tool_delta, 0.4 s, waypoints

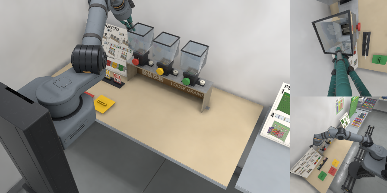R -81 789 1396, 28 88 38, 2 39 -92, 9. Base. Camera 1164, 0 69 72, 100 1 0

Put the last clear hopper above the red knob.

R497503507500501500491 B500500500
